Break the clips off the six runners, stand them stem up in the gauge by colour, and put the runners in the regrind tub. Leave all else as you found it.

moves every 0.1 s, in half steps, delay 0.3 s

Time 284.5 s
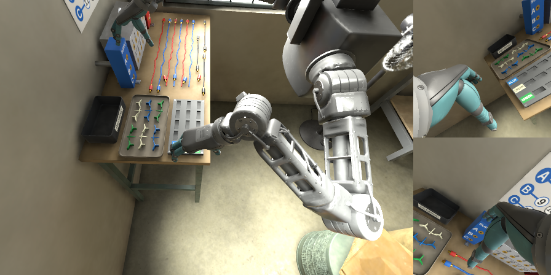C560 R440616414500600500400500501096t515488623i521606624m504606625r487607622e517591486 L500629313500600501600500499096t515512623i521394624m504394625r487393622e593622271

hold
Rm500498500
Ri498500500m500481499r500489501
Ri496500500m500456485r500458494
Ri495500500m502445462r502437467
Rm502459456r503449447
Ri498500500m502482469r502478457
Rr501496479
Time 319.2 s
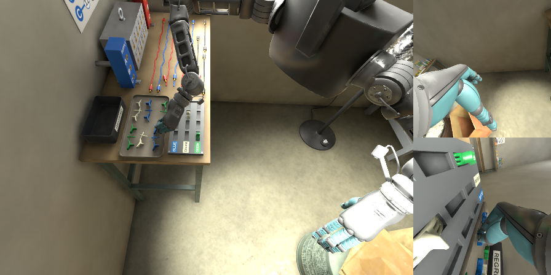C560 R461671358428569496498492400000t513539625i516553626m506544574r490541566e480603466 L585629268499600500578500562096t515512623i521394624m504394625r487393622e684622294

Rt502506498i500499499m500500497r500500497
R500500502t502507498i500498499m500500497r500500497
R500496502500500494500t502508498i500497499m500500497
R498490500502500488500t502506498i500499499m500500497r500501498
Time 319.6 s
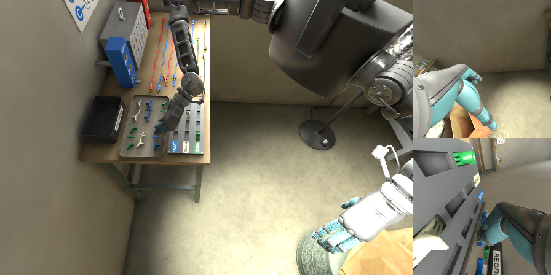C560 R461671357428569496498492400000t513538625i517550625m506544571r490541563e480603466 L585629268499600500578500562096t515512623i521394624m504394625r487393622e684622294

R494484498502500480500t502507498
R492482496502500476500
R490486498502500470500m500500501
R490492498502500464500e500468502 Le500500498
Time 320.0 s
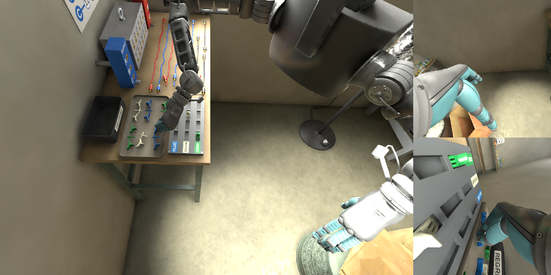C560 R461670358432573496497493400000t514537625i517550625m506544567r490541560e480602466 L585629268499600500578500562096t515512623i521394624m504394625r487393622e684622294

R488492498502500462500
R488492496502500462500
R488492496502500462500
R488494496502500462500
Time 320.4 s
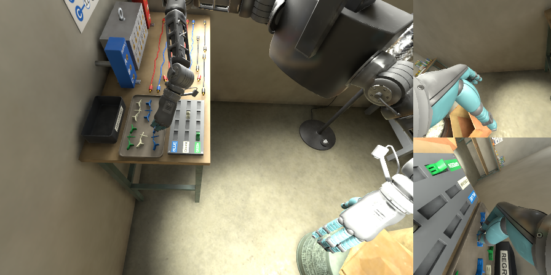C560 R460668357450587498496495400000t514537625i517550625m506544568r490542560e480596467 L585629268499600500578500562096t515512623i521394624m504394625r487393622e684622294

R488494496502500462500
R488494496502500462500
R488494496502500462500
R486498496502500462500
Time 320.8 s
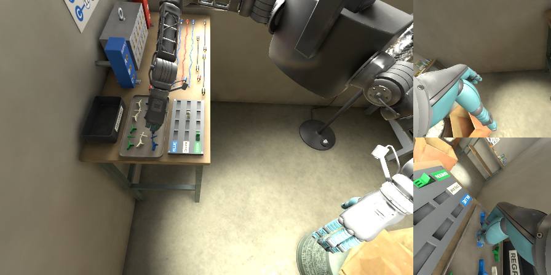C560 R458667357478598500495499400000t514537625i517550625m506544568r490542560e480591465 L585629268499600500578500562096t515512623i521394624m504394625r487393622e684622294

R488498496500500460500e496524480
R488498496500500462500e496522476
R490496496502500464500
R490498498502500468500
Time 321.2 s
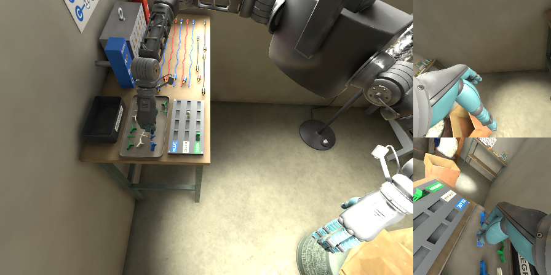C560 R456666356501600501495501400000t514537625i517550625m506544568r490542560e479593463 L585629268499600500578500562096t515512623i521394624m504394625r487393622e684622294

R494504498502500476500
R494508500500502484500
R498510498
R498512500500500498500
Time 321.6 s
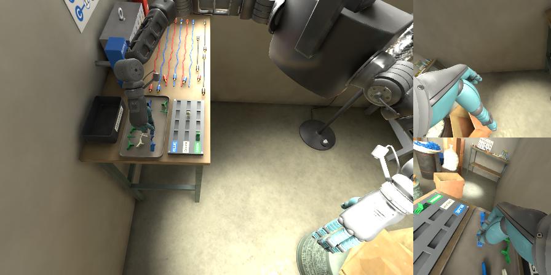C560 R455666355525597502495503400000t514537625i517550625m506544568r490542560e479598458 L585629268499600500578500562096t515512623i521394624m504394625r487393622e684622294

R498512500
R496510502
R496510504t502508498r500500501
R498504506
